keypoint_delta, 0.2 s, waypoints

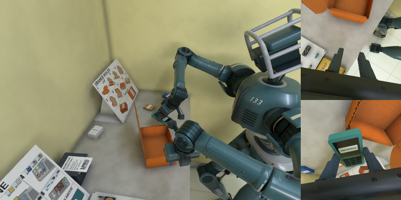R 55 636 839, -34 88 33, -71 -1 -71, 55. L 87 561 470, -6 94 34, 99 0 17, 35. Base. Camera 742, -1 53 85, 100 2 0

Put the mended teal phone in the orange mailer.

R497501486461499479503500471 L500500500 B500500500
